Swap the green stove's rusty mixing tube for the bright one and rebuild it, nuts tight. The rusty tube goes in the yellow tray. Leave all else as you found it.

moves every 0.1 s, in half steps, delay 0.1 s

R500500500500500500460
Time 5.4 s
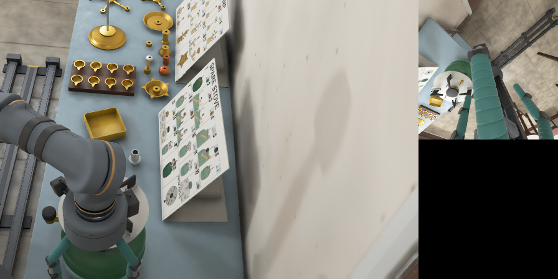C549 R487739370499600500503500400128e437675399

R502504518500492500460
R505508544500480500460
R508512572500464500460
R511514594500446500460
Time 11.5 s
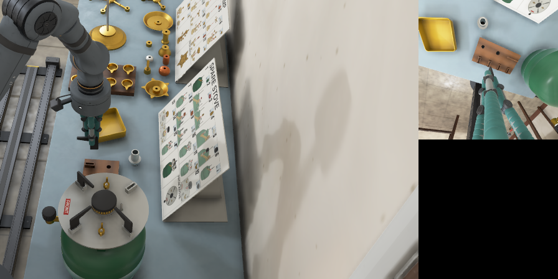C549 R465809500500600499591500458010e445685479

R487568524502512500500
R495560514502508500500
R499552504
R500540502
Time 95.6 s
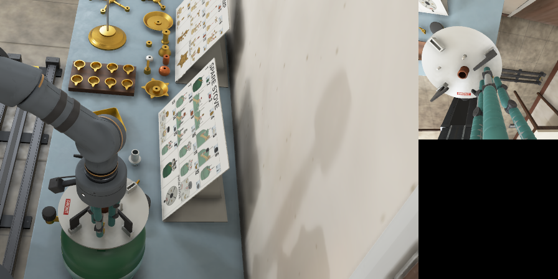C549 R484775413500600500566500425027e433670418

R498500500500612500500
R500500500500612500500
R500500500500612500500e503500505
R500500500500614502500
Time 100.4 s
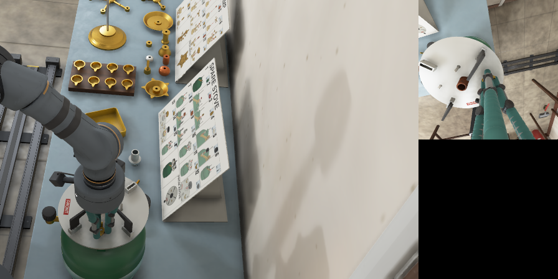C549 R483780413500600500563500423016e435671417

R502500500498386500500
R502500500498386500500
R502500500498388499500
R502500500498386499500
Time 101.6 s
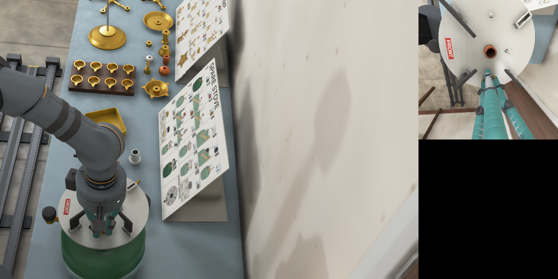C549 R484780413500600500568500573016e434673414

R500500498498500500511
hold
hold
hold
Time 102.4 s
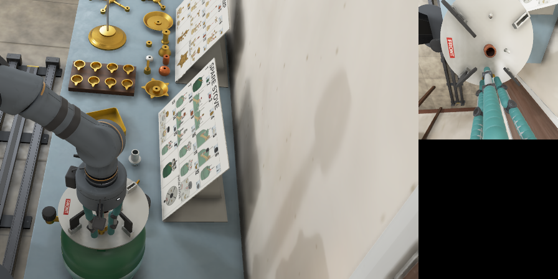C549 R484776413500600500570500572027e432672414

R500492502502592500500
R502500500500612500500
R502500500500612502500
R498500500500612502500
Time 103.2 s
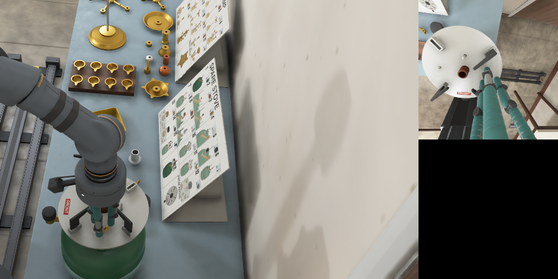C549 R484775413500600500566500425027e433670418

R500500500500614500500
R500500500500612500500
R500500500500612500500
R500500500500614502500e503500505
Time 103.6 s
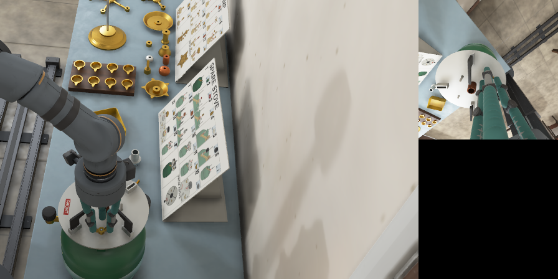C549 R484775413500600500485500401027e433669421

R500500500500614500500
R500500498500612500500
R500500500502612500500
R500500502500614500500
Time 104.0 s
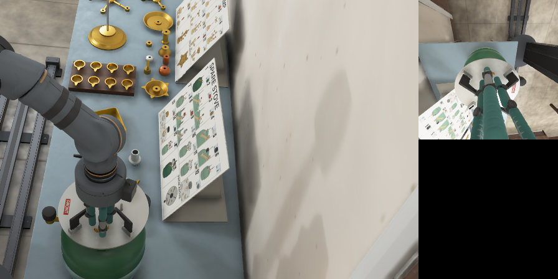C549 R484775413500600500414500448027e434669423

R500500500500612500500
R500500500500614500500
R500500500500614500500
R500500500500612500500
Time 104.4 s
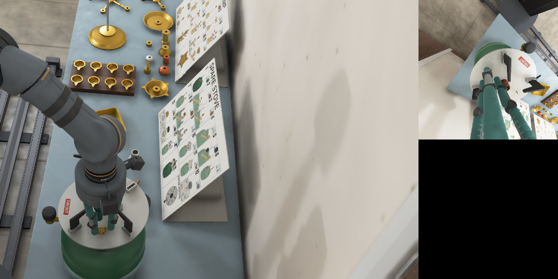C549 R484775413500600500405500533027e435669426

R500500500500612500500
R500500500500612500500
R500504500500604500500
R499520502500566500500
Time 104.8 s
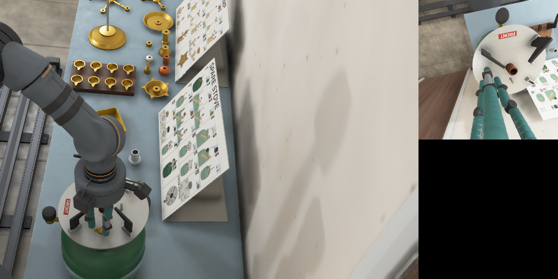C549 R484775413500600500461500592027e435669429

R499534502
R500526502
hold
hold
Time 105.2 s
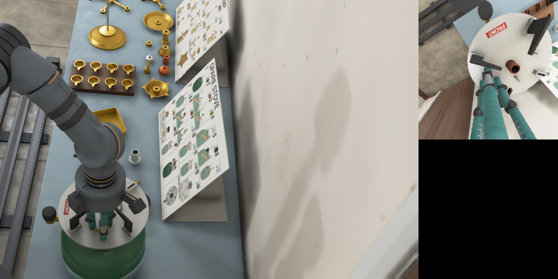C549 R484780414500600500471500596027e438671429

hold
hold
hold
R500500500500500500482
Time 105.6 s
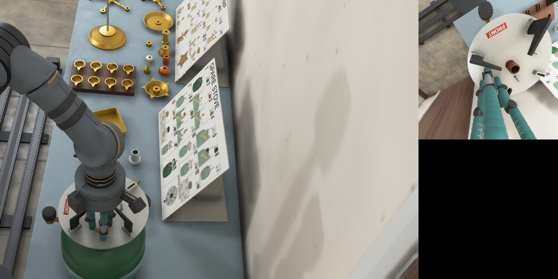C549 R484780414500600500470500595027e438671430

hold
hold
hold
hold
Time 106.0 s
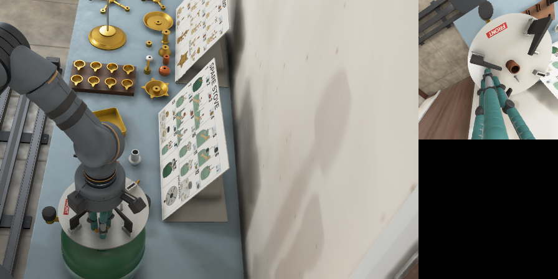C549 R484780414500600500470500596017e438671430

hold
hold
hold
R500500500500474500500
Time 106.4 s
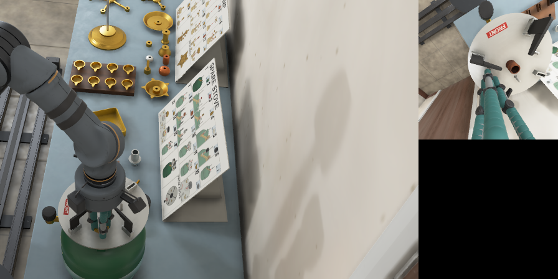C549 R484780414500600500470500595016e438670430

R500500500500428500500
R500500498500398502500
R500500498500388502500
R500500498498388500500
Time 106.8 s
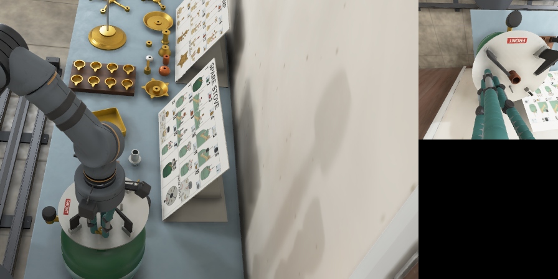C549 R483780413500600500416500555016e437670427

R500500498498388500500
R500500498498386500500
R501500498498388500500
R501500498498386500500e499502480
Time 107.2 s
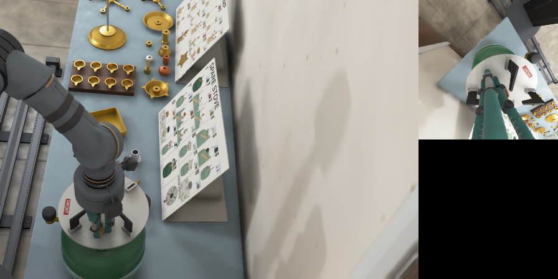C549 R483780413500600500404501472016e436670424

R501500498498386500500
R501500498498386500500
R502500500498388499500
R502500500498388499500
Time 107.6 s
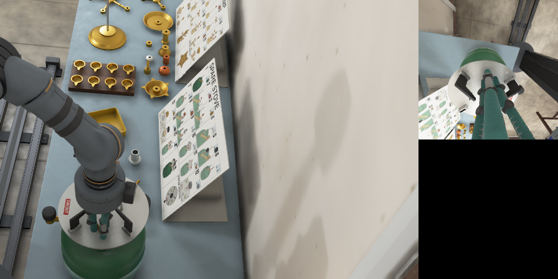C549 R483780413500600501460501409016e436671420

R504500499498386499500
R504500499498388499500
R504500499498388499500
R502500500497388497500
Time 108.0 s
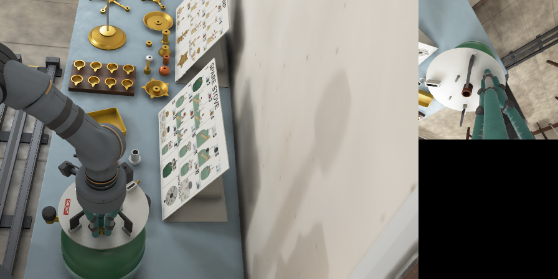C549 R484780413499600501544501410016e436671418

R502500501497388497500
R502500501500386498500
R502500501500386498500
R502500501500388498500
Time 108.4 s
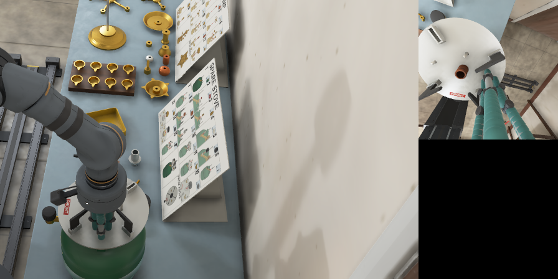C549 R484780413499600500597501476016e435672416

R502500501500388498500
R502500501500386498500
R500500502500386498500
R500498500500414498500
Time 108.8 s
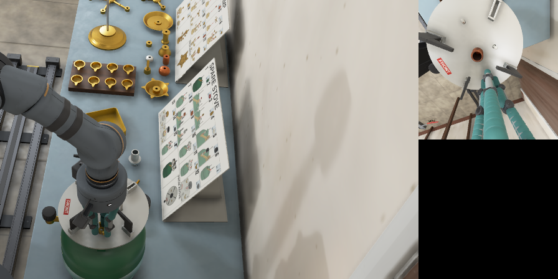C549 R484780413500600500581500559016e435673415

R500496500500460500500
R500496500500490500500
R500496500
hold
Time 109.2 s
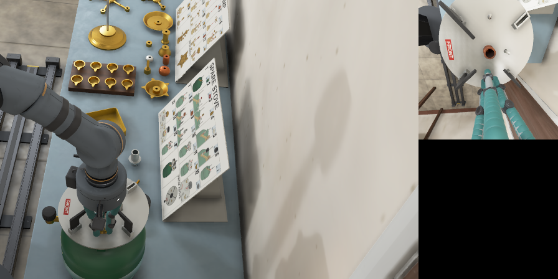C549 R484779413500600500569500572016e434672414

hold
hold
R500470500
R500438500
R497414503500504500500
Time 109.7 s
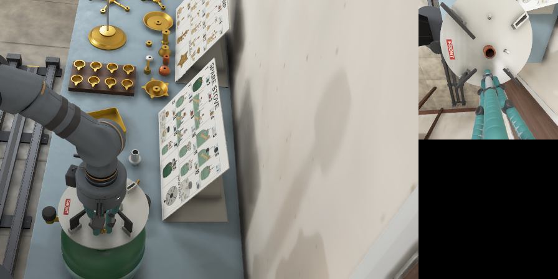C549 R484774413500600500569500572016e431671415

R493404512500510502500
R473420542500520502500
R451448576500530502500
R434472599500538502500
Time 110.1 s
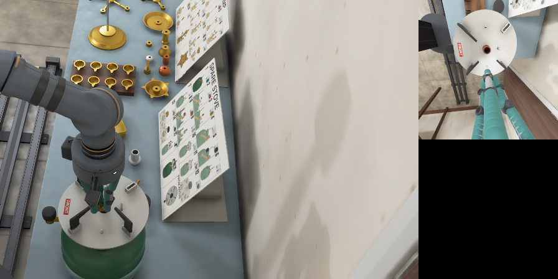C549 R482757417501600500575499566016e423668417

R430492606501542504500
R430512606501548504500
R433526602501552504500
R440552589503554503500
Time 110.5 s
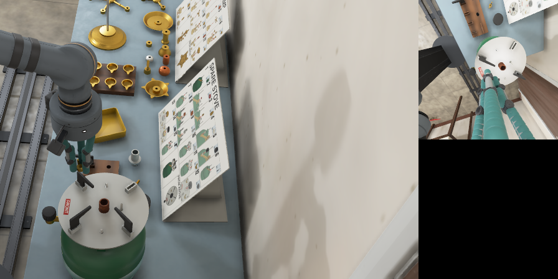C549 R467755440501600499592499539016e412665424

R449580575502554501500
R463596557502554501500
R474602544502554501500e546502542
R481604530502552500500e562510540
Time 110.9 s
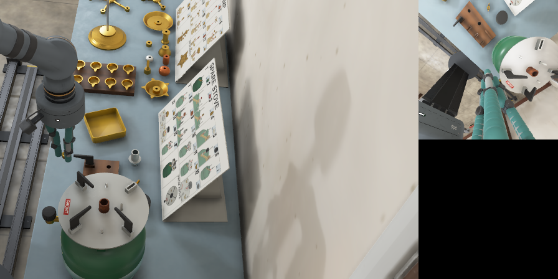C549 R456773458500600499600500493016e416665436

R485600520504550499500e568518541
R487596516504546499500e569528542
R493594512502542500500e568542547
R496588509502538500500e556552542
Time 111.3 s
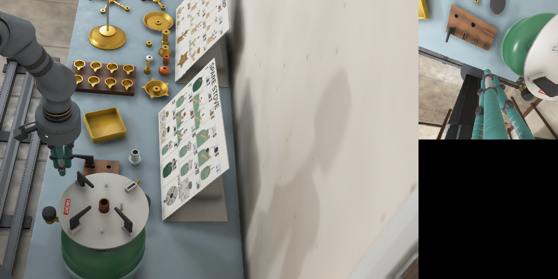C549 R453796463500600499591500458016e432672447

R496584507502534500500e544560534
R497580505502530500500e534560527
R499576502504528499500
R499570502504524499500
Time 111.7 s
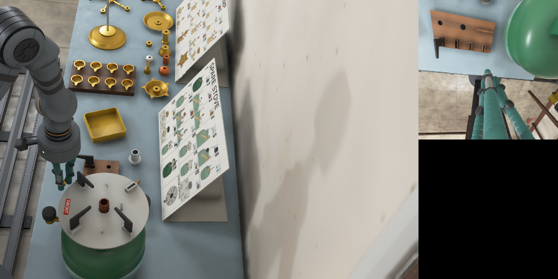C549 R452813464499600499579500439016e439682453

R500566502502522500500
R500560502500518500500
R500556500500514500500
R502550500501512498500
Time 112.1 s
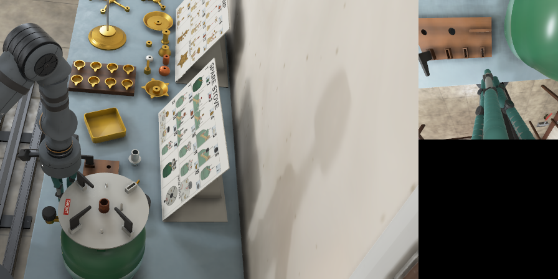C549 R451829465499600499566500425016e445698459

R500544500501512498500
R500538500500508500500
R502534500500504500500
R502530500
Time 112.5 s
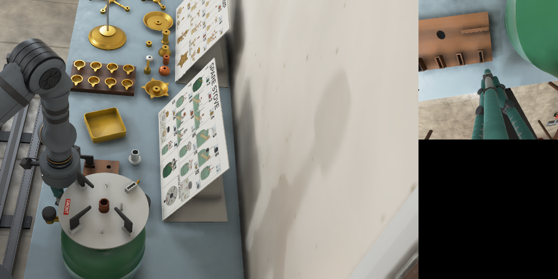C549 R451839465500600499561500420016e446707460

R500526502
R500520502
R500514500
R500508500
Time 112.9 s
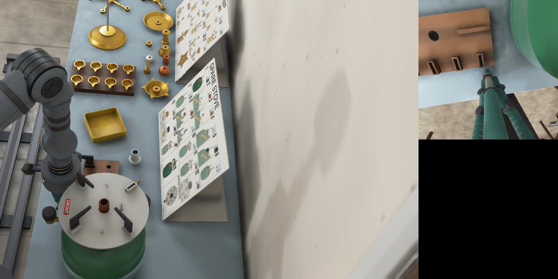C549 R451845465500600500560500420016e446712460

hold
hold
hold
hold
R500500500500500500511
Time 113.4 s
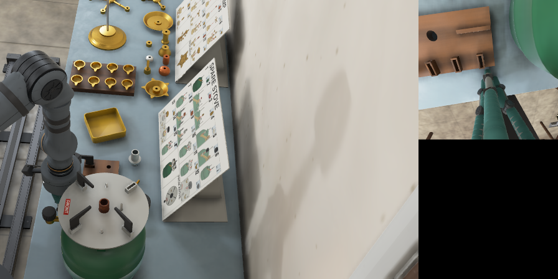C549 R451845465500600500560500420016e446712460

hold
hold
hold
R500486500
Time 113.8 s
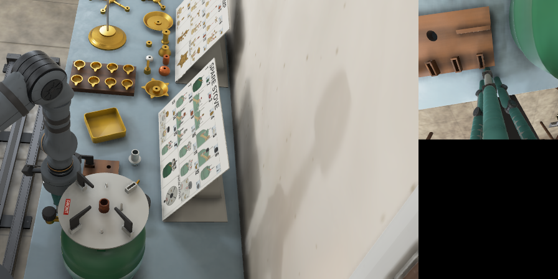C549 R451845465500600500560500420027e446712460

R500458498
R500432498500502502500
R500414498499504502500
R500416498498504500500
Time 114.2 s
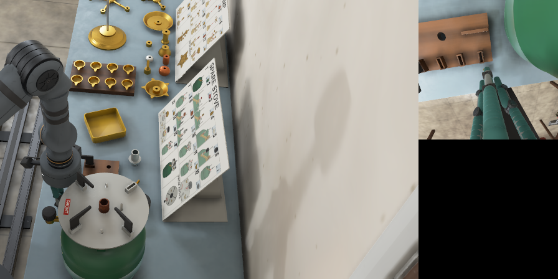C549 R451834465500600500559500420027e445704458

R500440502498504500500
R500460500
R499464496498504500500
R500464498498504500500
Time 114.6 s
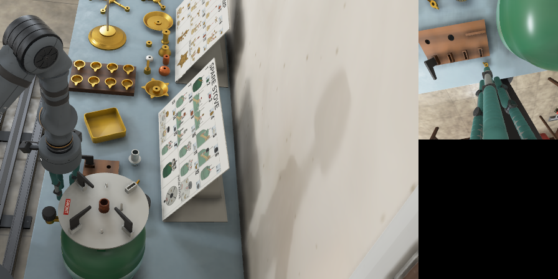C549 R452819465500600500557500418027e445687459

R498464500499502502500
R498446500499504502500
R501414496497508503500e442438449
R509390494496512501500e417442418
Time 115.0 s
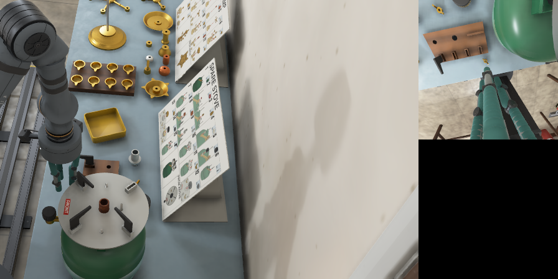C549 R452809465498600499555501416027e443679457

R514382490496512501500e421454417
R520382491497512503500
R527386493497512505500
R536390489497512503500
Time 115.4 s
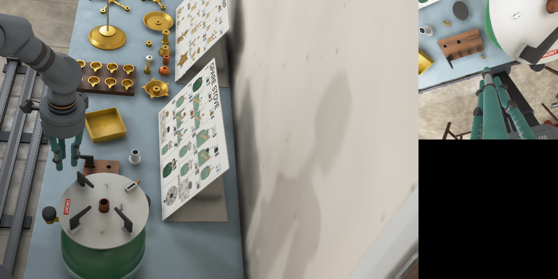C549 R457779463497600498546499411027e423667437

R547394482495512503500
R566410475495512503500
R587434470495512503500
R602462464494512501500
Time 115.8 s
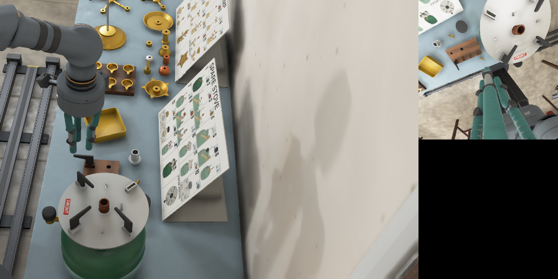C549 R471759457495600496538498407027e424667435

R611486459496510501500
R609500458496508501500
R599508460498508499500
R576522473497506497500
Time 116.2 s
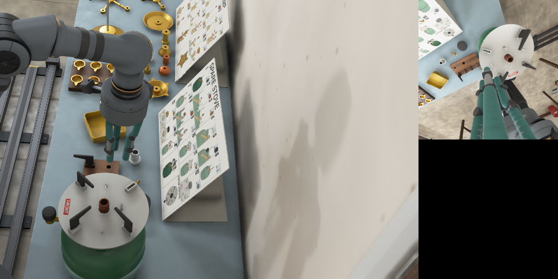C549 R493758449492600495531497405027e442674437

R543540483
R519540493
R507520496
R504504499
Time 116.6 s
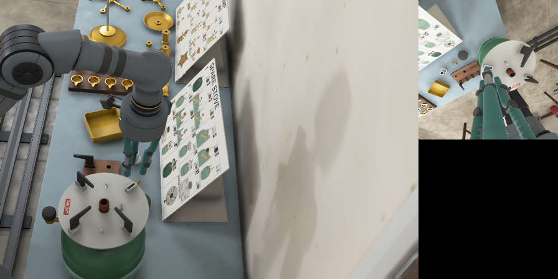C549 R499765447493600494530496405027e448677437

hold
hold
R500512500500500500533
R500524500
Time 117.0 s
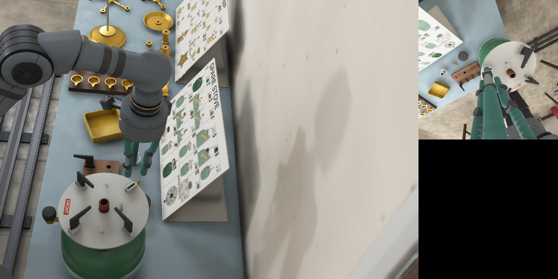C549 R499765447494600494530496405027e448677437

R500528500
R501526498
R501526498
R500526500
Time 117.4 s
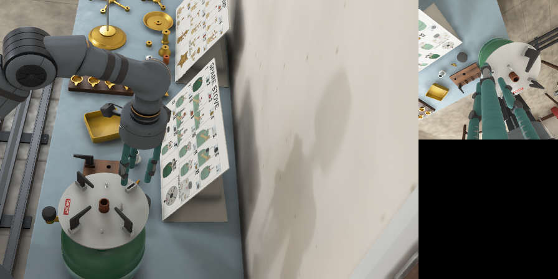C549 R499772446494600493530496405058e450678437

R500528500
R500528500500500498500
R500526500
R500522500
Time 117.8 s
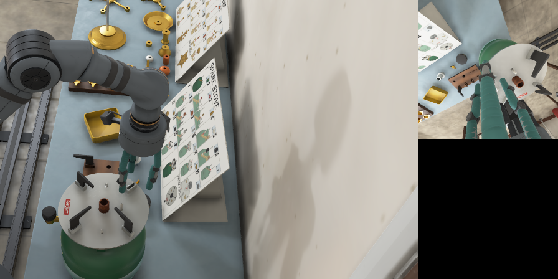C549 R499778446494600493530495405060e451680437

R500518500
R500514500
R500508500
hold
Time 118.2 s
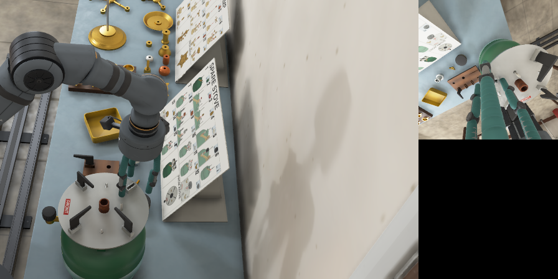C549 R499782446494600493530495405060e452681437

hold
R500500500500500500460
R500500500500500500460
R500500500500500500460
R500500500500500500460
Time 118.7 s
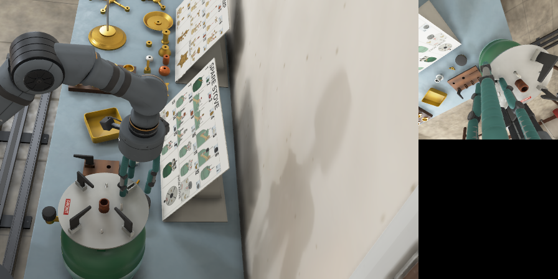C549 R499782446494600493530495405049e452681437

R500500500500500500490
R500500500500502500490
R500500500500502500490
hold
